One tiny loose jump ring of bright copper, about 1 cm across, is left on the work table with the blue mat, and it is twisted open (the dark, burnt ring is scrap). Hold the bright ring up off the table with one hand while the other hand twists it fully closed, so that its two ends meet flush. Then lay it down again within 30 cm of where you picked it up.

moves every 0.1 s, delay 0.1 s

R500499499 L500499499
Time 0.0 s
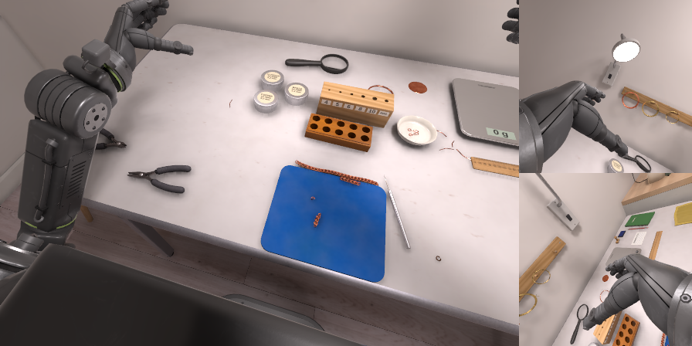C557 R569535337479537590594534508081t513490603i518589604m503590605r489590602l476588586e604498242 L464554356582519554544538419080t513510603i518411604m503411605r489410602l476412586e407611273

R500497499 L500497499
R500492499e500492501 L500492499e500492500
R500484499e500484501 L500484499e500484500
R500475498e500477500 L500475499e500476501
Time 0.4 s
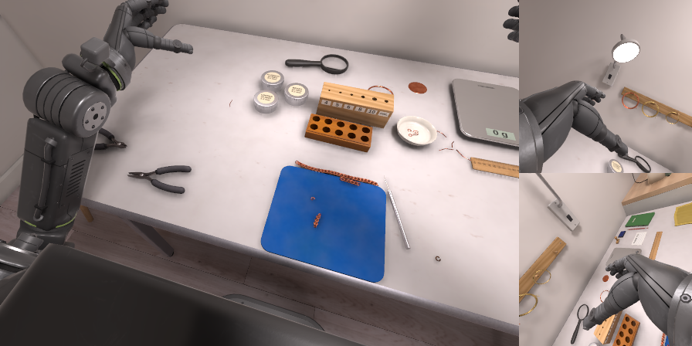C557 R569533337479537590594534508081t513490603i518589604m503590605r489590602l476588586e604496241 L464552356582519554544538419080t513510603i518411604m503411605r489410602l476412586e407609274

R500469498e500474499 L500468499e500472505
R500467499e500473499 L500467499e500471505
R500470499e500473500 L500470499e500472502
R500472499e500473500 L500473499e500473500
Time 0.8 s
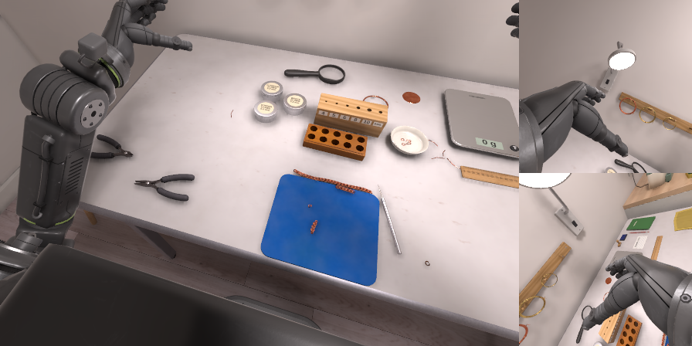C557 R570529335479538590594534508081t513490603i518589604m503590605r489590602l476588586e605494239 L466549356583519553544538418080t513510603i518411604m503411605r489410602l476412586e408606275

R500474499e500474501 L500474499e500474499
R500473499e500474500 L500473498e500474500
R500474499e500474501 L500474498e501475500
R500474499e500474500 L500474499e501475500
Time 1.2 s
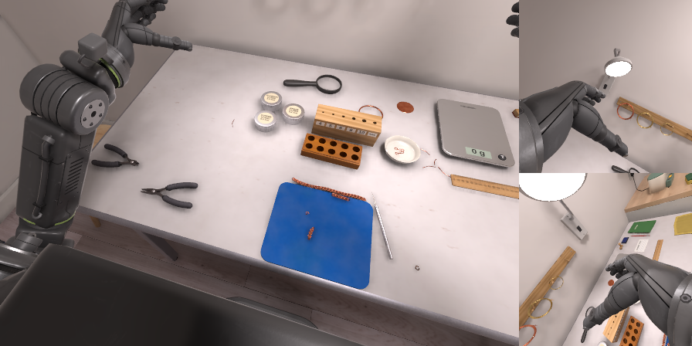C557 R571530336479538590594534508081t513490603i518589604m503590605r489590602l476588586e607495240 L467549355582519554544538419080t513510603i518411604m503411605r489410602l476412586e409607274

R500477499e500475501 L500477499e501476498
R500482498e500477502 L500482499e501478494
R500490498 L500490499
hold
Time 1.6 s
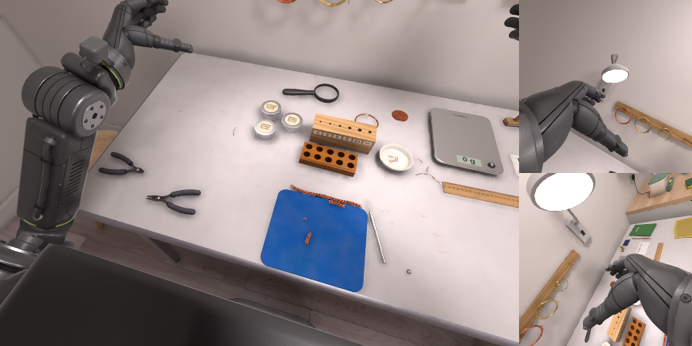C558 R570531332479537590594533508081t513490603i518589604m503590605r489590602l476588586e605495237 L466551353583519553544538418080t513510603i518411604m503411605r489410602l476412586e408607270

hold
hold
hold
hold
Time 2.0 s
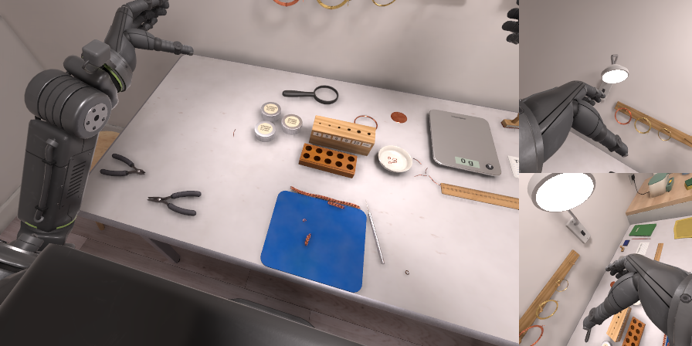C558 R570533332479537590594533508081t513490603i518589604m503590605r489590602l476588586e605496237 L466552353583519553544538418080t513510603i518411604m503411605r489410602l476412586e408609270

hold
Ri499500500m500494500r500499500
Ri497500500m500472495r500483501l501493503
Ri496500500m501453477r501456489l503469505
Ri496500500m502456463r502446464l506449489
Rm502474466r502462455l505453465
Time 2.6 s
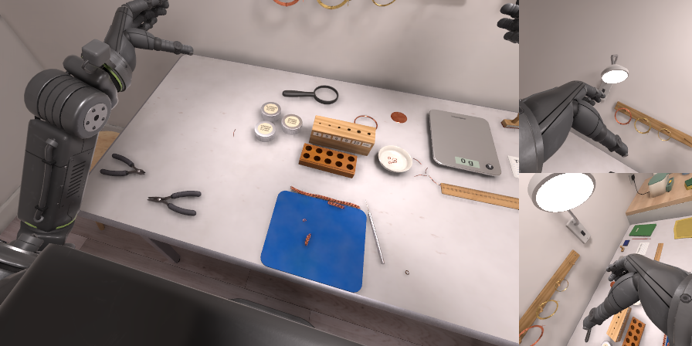C558 R570533332479537590594534508068t513490603i515589604m503552593r490559599l478569591e605496237 L466552353583519553544538418080t513510603i518411604m503411605r489410602l476412586e408609270

Rr501486465l504475460
Rm500498493l501495474
Rm500499495
Rm500500496r500500498l500501498
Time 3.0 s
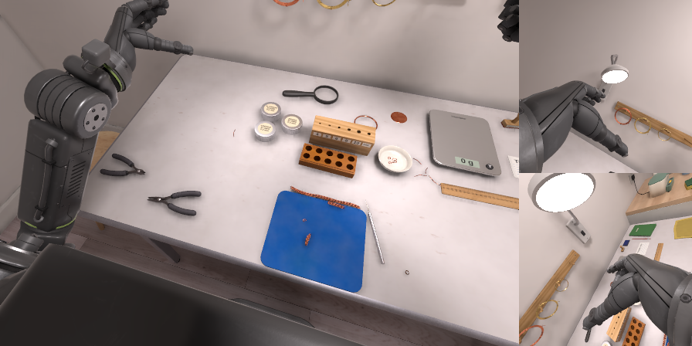C558 R570533332479537590594534508060t513489603i513588604m505537566r491534557l482532552e605496237 L466552353583519553544538418080t513510603i518411604m503411605r489410602l476412586e408609270

Rl500500499 Li499500500m500506500r500501500
Rl500500499 Li498500500m500528495r500517501l501507503
Li496500500m501547477r501544490l503531505
Li496500500m502544463r502554465l506551489
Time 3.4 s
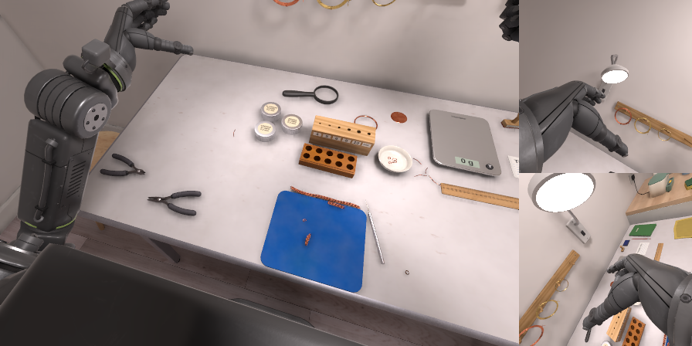C558 R570533332479537590594534508060t513489603i513588604m505537562r491534556l482533551e605496237 L466552353583519553544538418078t513510603i516411604m503428604r489419603l477416588e408609270

Lm502526466r502539456l505547465
Ll504525460
Lm500502493r501501483l501505474
Lm500500495l499498492
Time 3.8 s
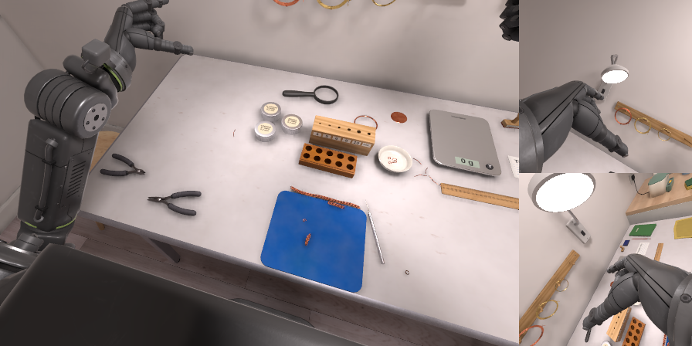C558 R570533332479537590594534508060t513489603i513588604m505537562r491534556l482533551e605496237 L466552353583519553544538418060t513511603i513412604m505463567r492467560l482468555e408609270

R499502499499500500500t500503501i500497501 L502500498501500501500t500498501i500503501r500499497l500499497
R496515500494497503500t500508501i500492499 L513505497502503507500t500492501i500508499
R493529501488494506500t500510498i500488493 L526510496504506514500t500490498i500512493
R491540501484492509500t500511493i500488489 L533514496505507518500t500488494i500512489
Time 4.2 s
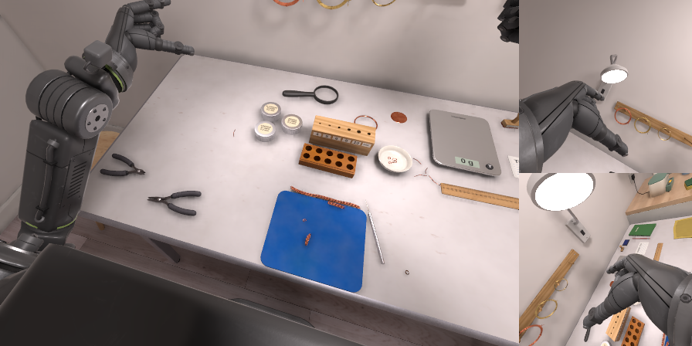C558 R569536333477541588593535508052t513494604i513581605m505537562r491534556l482533551e606497238 L468553352583522552541541418054t513507604i513419605m505463563r492466556l482467550e407608271

R490544501483491510500t500512487i500490487e512521517 L534516496506508519500i500510487
R488544499483491510500t500510488i500490492e512523517 L533518495506508519500i500510492
R488543497484491510500t500512492i501490496e511522515 L533518494506508519500i501511496
R488542495484491511500t500511497i501490500e508519513 L533519492507509519500t498505491i501510499
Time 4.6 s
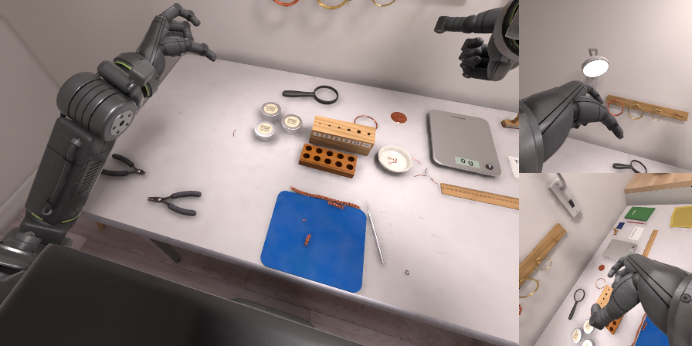C558 R565552333463554576588548509030t513509592i513567592m505537562r491534556l482533551e609505244 L480560351580537547523554419030t513491607i513433592m505463563r492466556l482467550e405605275

R488542494484491512500t501510499i501488500e508518512 L532519491507509519500t499500487i502512500
R488541493484490513500t501510499i501488500e508519511 L531519490508509519500t500493491i501511501
R488539492485490513500t501507500i501494500 L529519490508509518500t501489494i501505500
R488537491486491513500t501505500i501495500 L528519490508509517500t501490497i500504500
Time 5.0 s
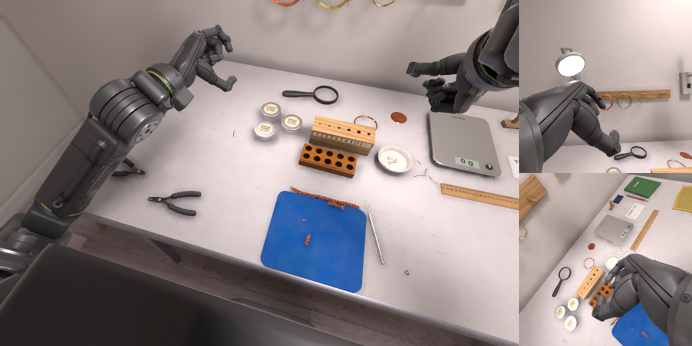C557 R561565329447560560579561508011t514521590i515553592m505536562r491534556l482533551e613509246 L491566346575551543501563423023t513490592i515447592m505463563r492466556l482467550e405600277

R489536489487491514500t501506500i501497500 L527519489508509517500t501491499
R489535488487492514500t500505500i500498500 L526519488509509517500t501490499
R490534487488492515500t500502498i501493497m500500499r500500499l501500499 L526520486510510518500t501489500
R490533486488492516500t500498500i500499500m500500501 L525521486510510518500t500499499i501504498r500500499
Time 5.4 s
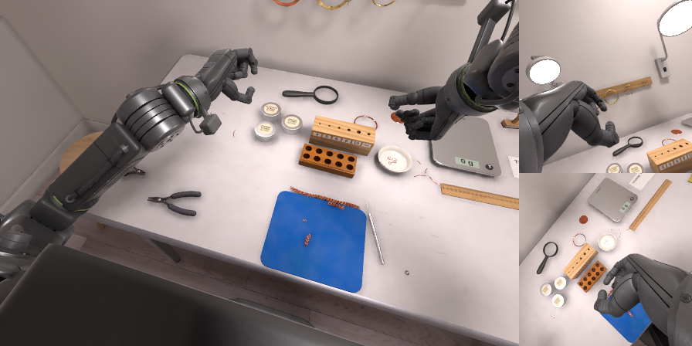C557 R556578325432559544567574504003t515528591i515550592m505536562r491534556l482533551e616517248 L501573343567561541480569431010t514478591i515449592m505463562r492466556l482467550e406598281

R491532486489493517500t500502500m500500501 L524520486510510517500t500494497i502511495m500500498r500500498l500500498
R492531485490494518500t500501500i500499500m500500501 L522520486510510516500t500499500i500501500m501500500r500500499l500501500
R494531484490494518500t501510495i502490494m500500498r500501499l500500499 L521520485510510516500i499497502m500500501r500500501
R496530483491495519500t500501500i500501500m500500499r500500501l500500501 L519520485510510516500t500499502m500500501r500500501
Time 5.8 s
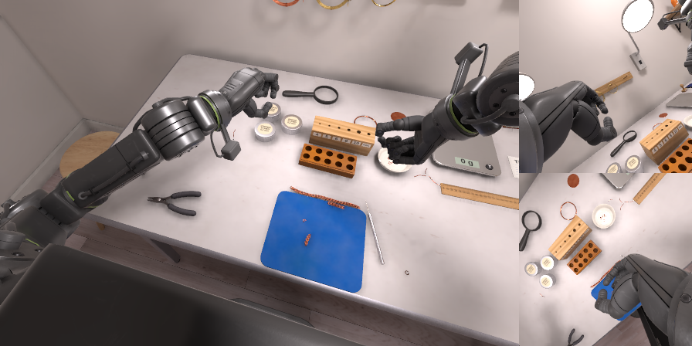C557 R552589320418548530550587499001t515528590i516547591m505536563r491533555l482533550e620528248 L509581338559569542457571443001t515473590i516454590m506463562r492466555l482467549e408597285

R498529482492496520500t500500501r500500501l500500501 L518519485510510515500t501496498i501504498m500500499r500500499l501500500
R500529482493498520500m500500501r500500501l500500501e509532490 L517520484510510515500t500498500i500499500m500500499r499500500
R502529482494499520500 L517520483511511515500m499500500r500500501
R505530481494501520500 L516521483511511515500m500500501r500500501
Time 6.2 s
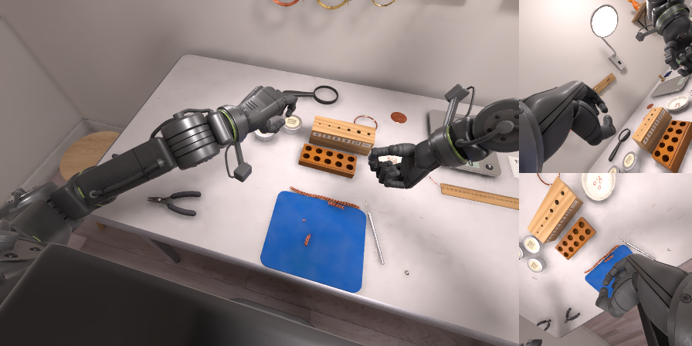C557 R551599314407529522528596491000t515530590i516549591m505536562r492534556l482533550e623540245 L515588333550574545439567458000t515471590i516452591m505463562r491466555l482467550e410596289

R509531479495503520500 L515521483512512515500
R513533477496505520500 L514522483512512515500
R516532477497506518500 L513522482512512514500
R513522483498505512500 L511521482511511514500
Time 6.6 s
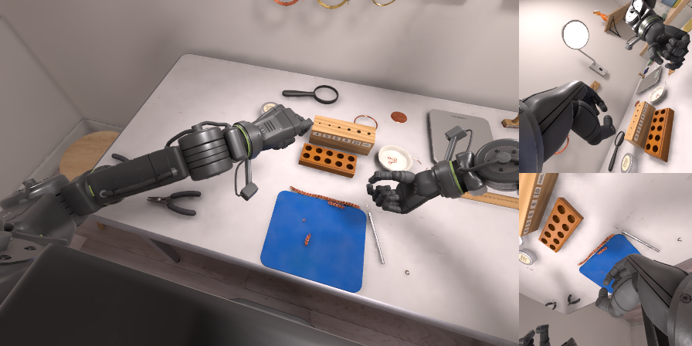C558 R554611309404507525504599485000t515530590i516549591m505536562r492534556l482533550e626553238 L520597329543576549422559477002t515471591i515450592m506463562r492466556l483467550e411597293

R507511491 L510520482511511513500
L509521483512512513500
R499500500500500500500 L508522483512512513500
L506522483512512513500
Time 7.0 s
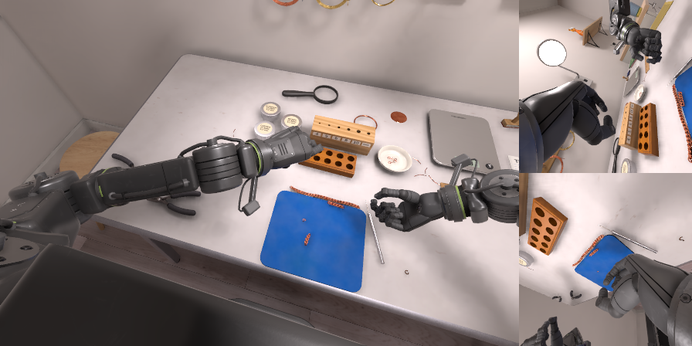C558 R557615306404500529495599484000t515530590i516549591m505536562r492534556l482533550e626556235 L523605324538575555412547496002t515471591i515450592m506463562r492466556l483467550e413597296

R499499499 L505521482512512513500
L504520482512512512500
L504520483512512512500e504494508
L503521483512513512500
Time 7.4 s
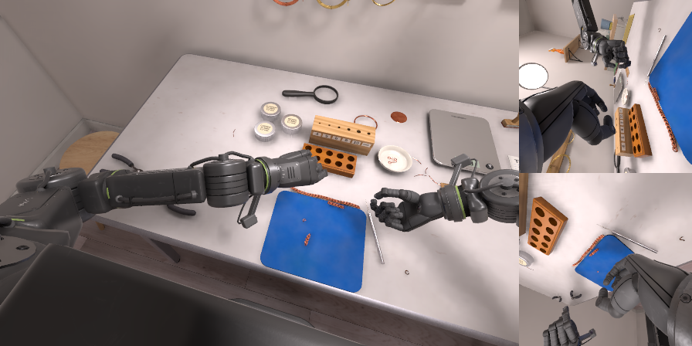C558 R557615306404500528495599484000t515530590i516549591m505536562r492534556l482533550e626556235 L525613318535572561407532516002t515471591i515450592m506463562r492466556l483467550e414596297

L502522482512514512500
L501522481512514512500
L500521482512513511500
L499520483512513511500
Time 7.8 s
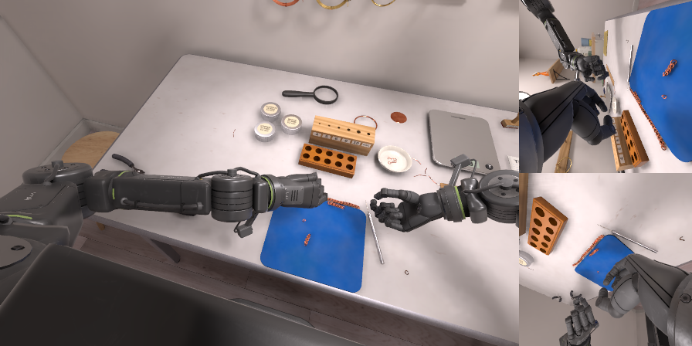C558 R557615306404500528495599483000t515530590i516549591m505536562r492534556l482533550e626556235 L526620312535567565407515534002t515471591i515450592m506463562r492466556l483467550e416595299

L499521484511513510500
L499523488508509507500
L499525493
L499524497
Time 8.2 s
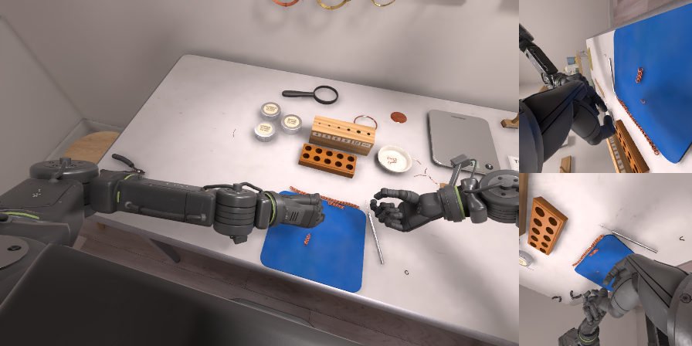C558 R557615306404500528495599483000t515530590i516549591m505536562r492534556l482533550e626556235 L526628308537563569412500547002t515471591i515450592m506463562r492466556l483467550e417596299

L499520499
L499515500
L499510500
hold
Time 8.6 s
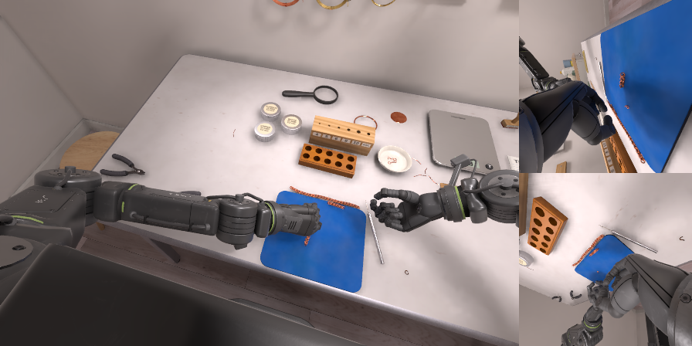C558 R557615306404500528495599484000t515530590i516549591m505536562r492534556l482533550e626556235 L526635307537563569412500548002t515471591i515450592m506463562r492466556l483467550e417598297

L499502499
hold
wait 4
R498499499 L499499499
hold
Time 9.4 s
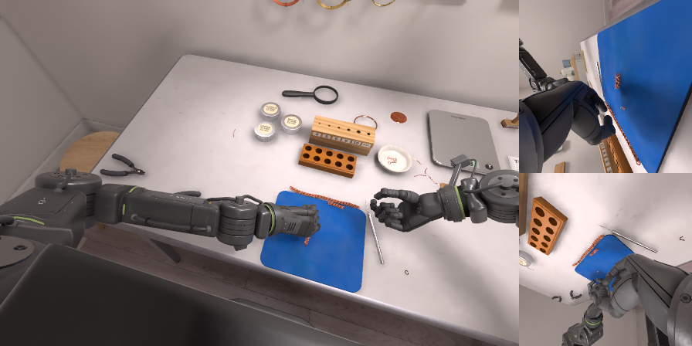C558 R557615306404500528495599483000t515530590i516549591m505536562r492534556l482533550e626556235 L526636307537563569412500547002t515471591i515450592m506463562r492466556l483467550e417598297

hold
R499499499 L499499499
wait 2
L500505498
L501510497
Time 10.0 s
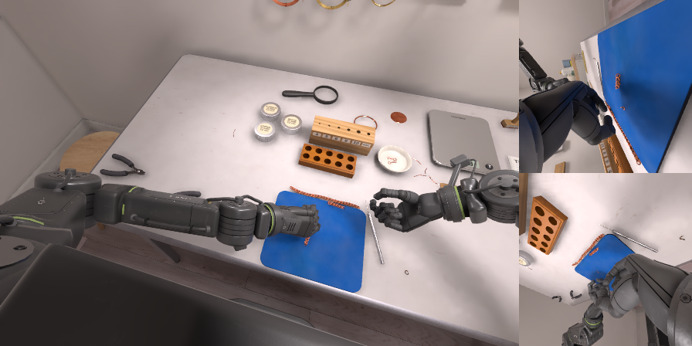C558 R556615306404500528495599483000t515530590i516549591m505536562r492534556l482533550e626556235 L526636307537563569412500547002t515471591i515450592m506463562r492466556l483467550e417598297

L501512497
L500510498
L499506499
hold
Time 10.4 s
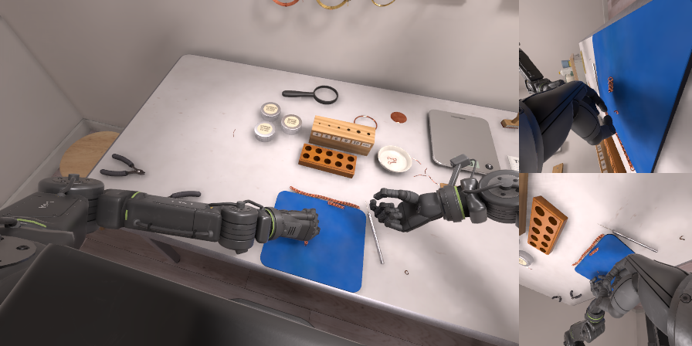C558 R556615306404500528495599484000t515530590i516549591m505536562r492534556l482533550e626556235 L526640307537563569412500547002t515471591i515450592m506463562r492466556l483467550e417600295

hold
hold
L500502500
L501505500
L501507499
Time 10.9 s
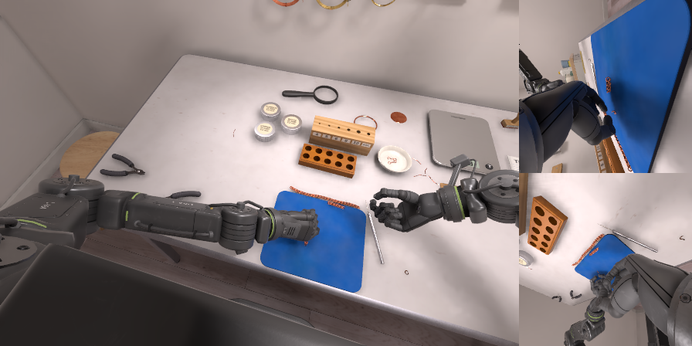C558 R556615306404500528495599484000t515530590i516549591m505536562r492534556l482533550e626556235 L526641307537563569412500547002t515471591i515450592m506463562r492466556l483467550e417600295

L500507499
L499505499
L499504500
hold
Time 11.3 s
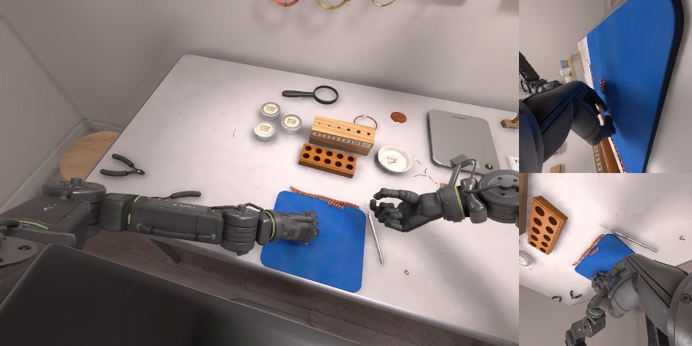C558 R556615306404500528495599484000t515530590i516549591m505536562r492534556l482533550e626556235 L527643307537563569412500547002t515471591i515450592m506463562r492466556l483467550e418601294

L499501499
hold
Lt500501500
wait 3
Lt500497500i500503500
L499499500t500495500i500505500
hold
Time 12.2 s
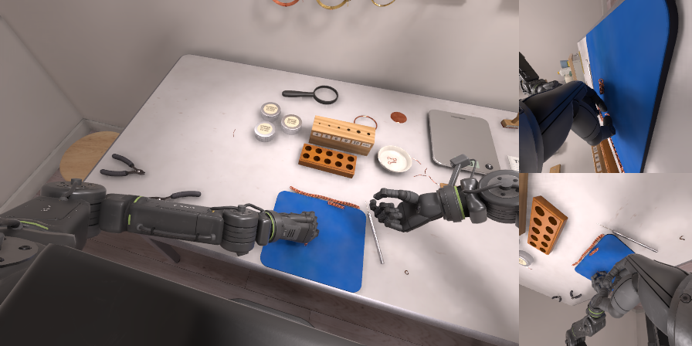C558 R556615306404500528495599484000t515530590i516549591m505536562r492534556l482533550e626556235 L527643307537563569412500548001t514471590i515450592m506463562r492466556l483467550e418601294

Lt501496500i501505500
Lt501497500i501505499
Lt500497500
Lt500501500i500501500
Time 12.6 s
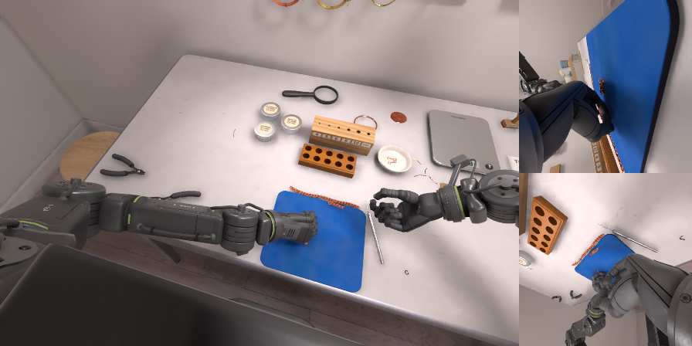C558 R556615306404500528495599484000t515530590i516549591m505536562r492534556l482533550e626556235 L526643307537563569412500547000t515466591i516456592m506463562r492466556l483467550e417601294

Lt500499499i500502499m500500498r500500498l500500499
Lm500500497l500500498
L500500499t500498499i500503499r500500497
Lm500500497
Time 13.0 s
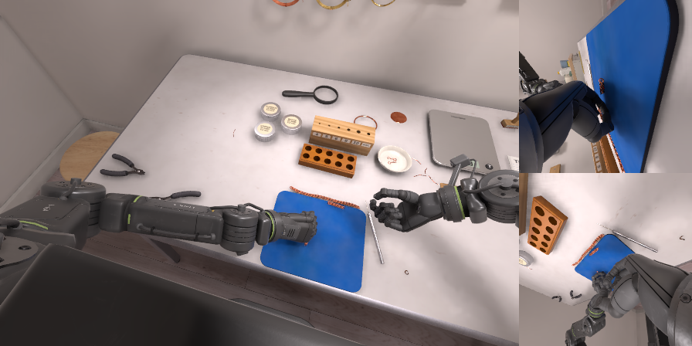C558 R556615306404500528495599484000t515530590i516549591m505536562r492534556l482533550e626556235 L526643307537563569412500547000t515466590i516456592m506463560r492466554l482467548e418601294

Lr500500498l500499499
Lr500499498l500499499
L499498500m500500499l500499499
L499496500
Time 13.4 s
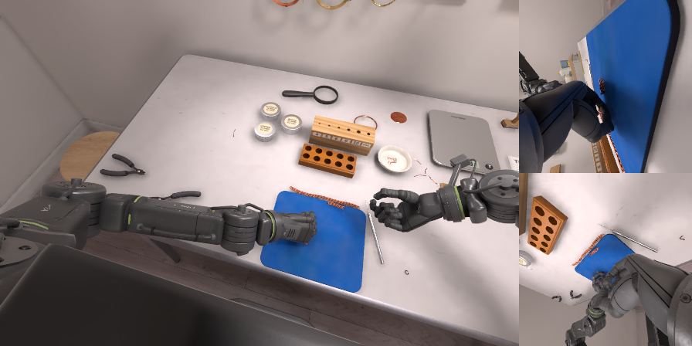C557 R557613304404500528495599484000t515530590i516549591m505536562r492534556l482533550e627554234 L527641305537563569412500547000t515466591i516457592m506463558r492466552l482467547e418599292

L499493500
L499491499
L499488499
L500487499
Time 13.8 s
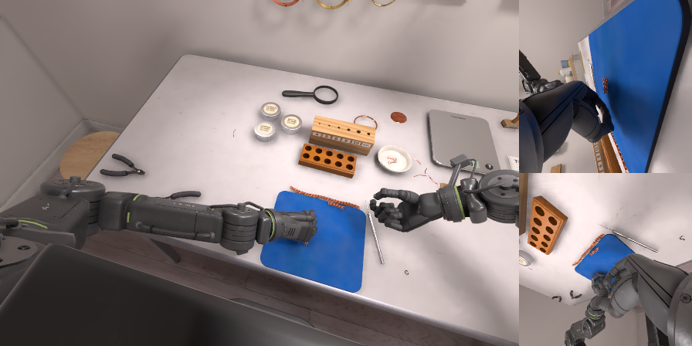C558 R556615306404500528495599483000t515530590i516549591m505536562r492534556l482533550e626556235 L526641307537563569412500547000t515466591i516457592m506463558r492466551l482466547e417600295

L500489499
hold
hold
hold
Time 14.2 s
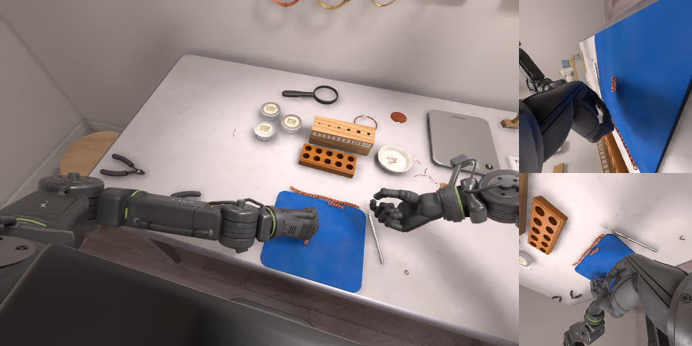C558 R556615306404500528495599483000t515530590i516549591m505536562r492534556l482533550e626556235 L527638307537563569412500547000t515466591i516457592m506463558r492466551l482466547e417600296

hold
R497500499 L499497500504504500500
R494501500500499499500 L498494500508508499500
R490503500500498497500 L498491500512512499500
R487504501499498495500 L498490499514514499500
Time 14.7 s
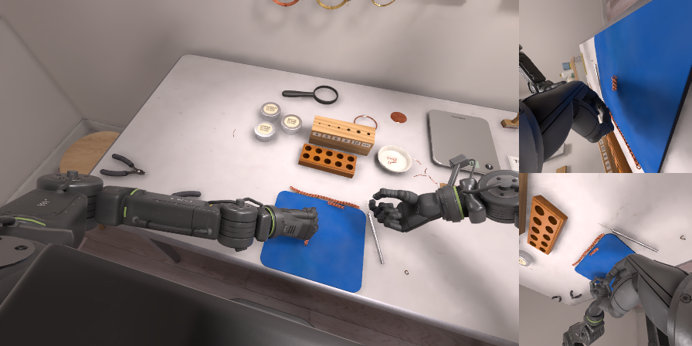C558 R555615306404501528496599483000t515530590i516549591m505536562r492534556l482533550e626556236 L526637307541558570415497552000t515466591i516457592m506463558r492466551l482466547e416597297

R484505501499498494500 L497490500515515499500
R481506502499497493500 L497491500516516499500
R479507502499497492500 L497491500516516499500
R478507502499496492500e491492527 L497492500516515499500
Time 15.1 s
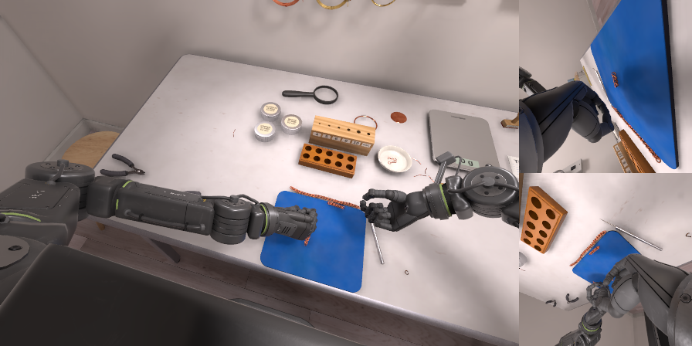C558 R550618306403508525504598482000t515530590i516549591m505536562r492534556l482533550e624555242 L526633307555545571426487566000t515466591i516457592m506463558r492466551l482466547e414592300

R477507502498496491500e489490530 L497493501515515499500
R476508502498496491500e487488532 L497494502515515499500
R477508502498496490500 L497495502515515499500
R478508502499496490500 L497495502516515499500
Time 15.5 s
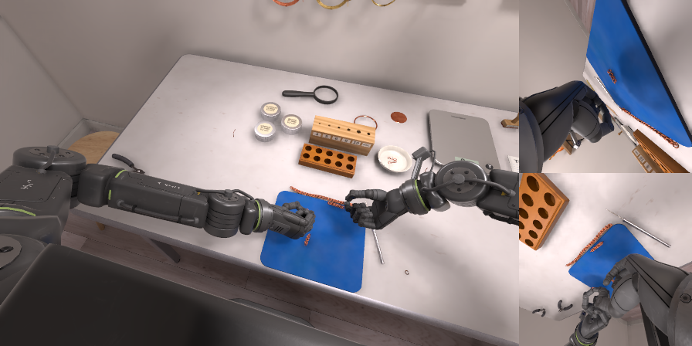C558 R542621307404518520514597481000t515530590i516549591m505536562r492534556l482533550e620551253 L526630307568531567438475575000t515466591i516457592m506463558r492466551l482466547e412587303

R479507502499496490500 L496496502516515499500
R480507501499496491500 L496497502516516499500
R481506501498496491500 L496498503515516499500
R482506501498497491500e482496524 L497499503515515499500
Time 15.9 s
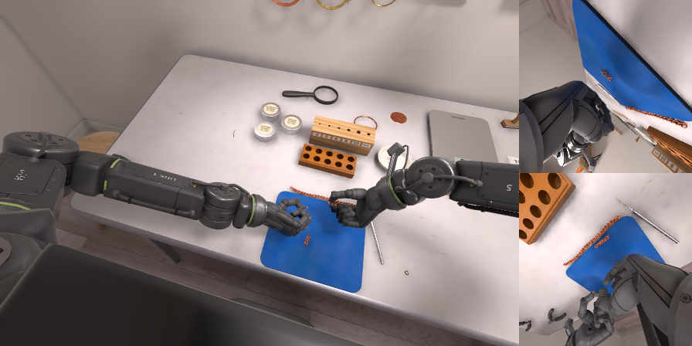C557 R535622306406529515526594480000t515530590i516549591m505536562r492534556l482533550e615545262 L526627306580518558452461578000t515466591i516457592m506463558r492466551l482466547e412579304

R484506501498497492500e485498520 L497499503515514499500
R486505501499497493500 L497500503514514499500
R489503501499497494500 L497499502513513500500
R491503500499498495500 L498501502511511500500
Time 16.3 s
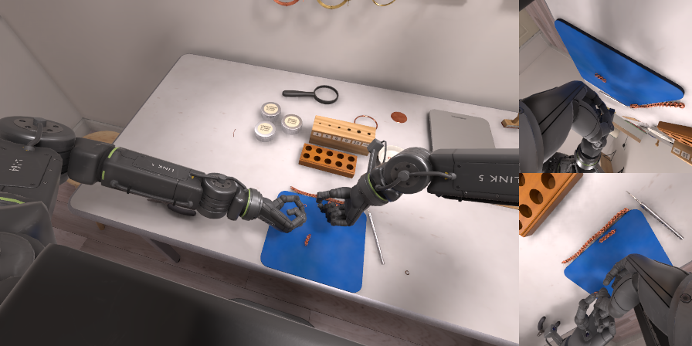C558 R530626308408538510536591479000t515530590i516549591m505536562r492534556l482533550e609545270 L525628309589508545465447578000t515466591i516457592m506463558r492466551l482466547e412577308

R493502500500499496500 L498500501508508500500
R495501499500499497500 L499500501506505500500
hold
R499500499
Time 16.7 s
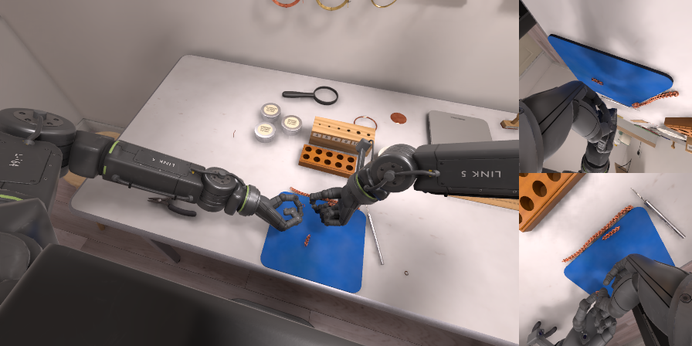C557 R528626307410543508541589479000t515530590i516549591m505536562r492534556l482533550e606543271 L524627308593504537472440575000t515466591i516457592m506463558r492466551l482466547e413574307

hold
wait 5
R501499499
hold
hold
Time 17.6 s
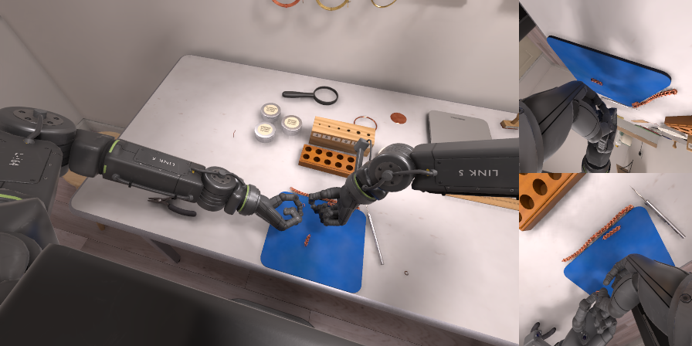C557 R528626307410543508541589479000t515530590i516549591m505536562r492534556l482533550e607543271 L525627308593504537472439575000t515466591i516457592m506463558r492466551l482466547e413574308

hold
R497500497502500499500
R494500497503500499500e498501502
R493501497e498505502
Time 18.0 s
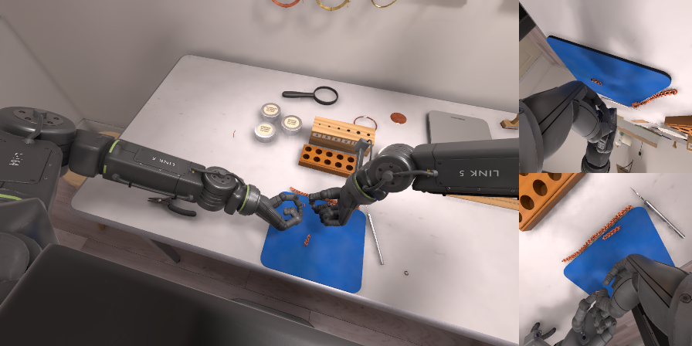C557 R527626306410544509541589481000t515530590i516549591m505536562r492534556l482533550e606542271 L525627308593504537472439575000t515466591i516457592m506463558r492466551l482466547e413574308

R494502498e499509501
R495501499e498507502
R496501499
R497500499
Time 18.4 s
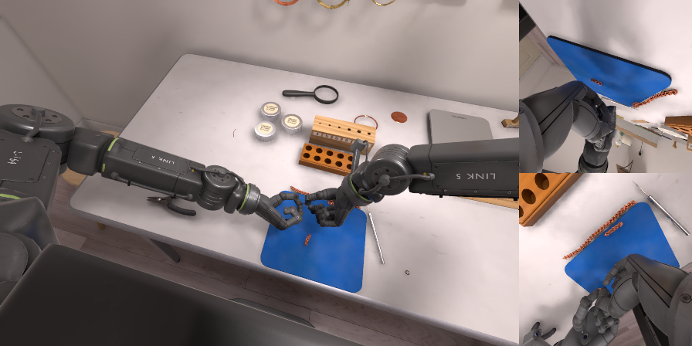C558 R525628308411544509542589482000t515530590i516549591m505536562r492534556l482533550e605545273 L524628309593504537473439575000t515466591i516457592m506463558r492466551l482466547e413575310

R498501499
hold
R499500499
hold
hold
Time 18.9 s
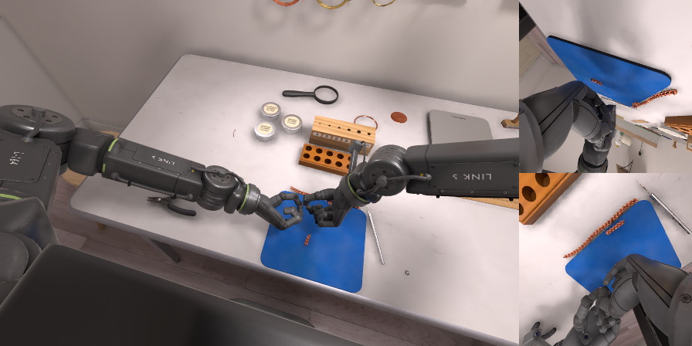C558 R524628308411544509542589482000t515530590i516549591m505536562r492534556l482533550e605546274 L524628309593504537473439575000t515466591i516457592m506463558r492466551l482466547e413575310

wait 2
R499500500
hold
Rt500503500i500498500
Rt500506500i500495500
hold
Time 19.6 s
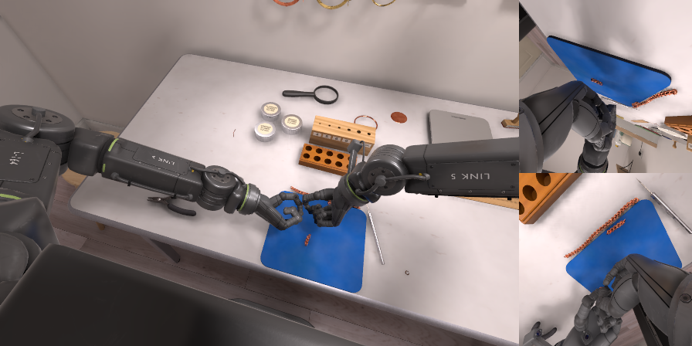C558 R524629308411544509542589482000t515532590i516548592m505536562r492534556l482533550e604546274 L524628309593504537473439575000t515466591i516457592m506463558r492466551l482466547e413575310

Rt500504500i500495500
Rt500499500i500499500
Rt501502498i501497498m500500498r500500498l500500498
Rm500500497l501500498
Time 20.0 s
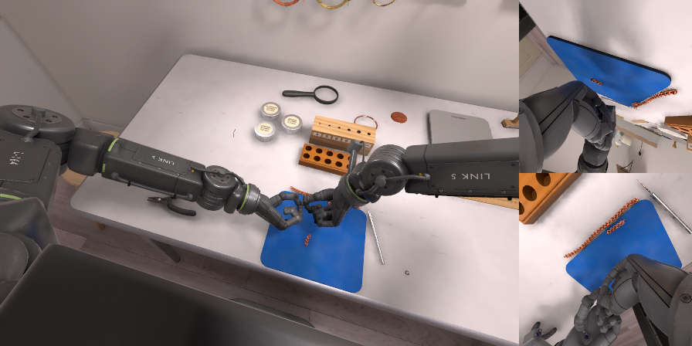C558 R524629308411544509542589482000t515534590i516545592m505536562r492534555l482533550e605546274 L524628309593504537473439575000t515466591i516457592m506463558r492466551l482466547e413575310

Rt500503498i500496498r500500497
Rm500500497l501500498
Rm500500497r500500498
Rt501504498i501496498r500500498l500500498 Lt500497498i500503498l500500499
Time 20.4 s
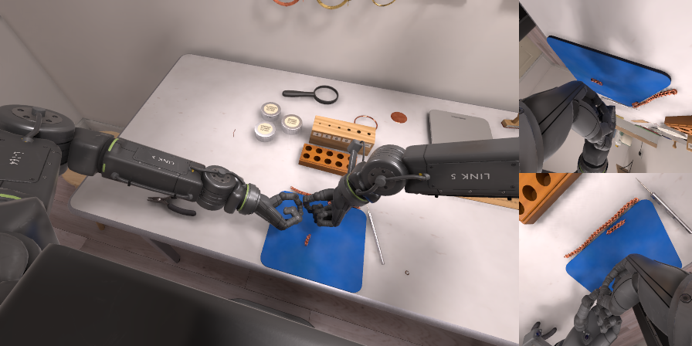C558 R524629308411544509542589482000t515534590i516544592m505536558r492534553l483533548e605546274 L524628309593504537473439575000t515467591i516457592m506463558r492466551l482466547e413575310

Rt501507496i501493496m500500498r500500498 Lt500495497i501504497m500500499r500500499
Rt501510494i502491494m500500498r500500498l500500498 Lm500500498r500499498l500499498
Rm500500498r500500498 Lm500500497
Rm500500498r500500498l501501498 Lr500499498l500499498
